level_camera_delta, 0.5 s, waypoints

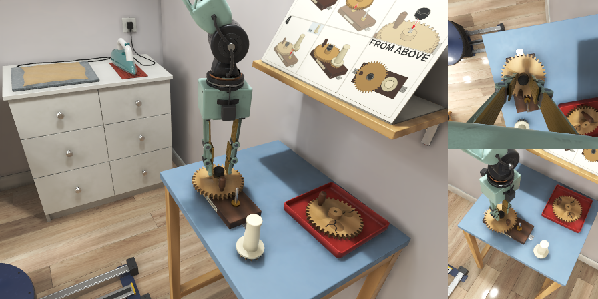R 18 503 716, 0 100 0, 97 0 23, 40. Camera 594, 3 53 85, 100 -6 0

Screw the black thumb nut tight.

R500500500500413500500
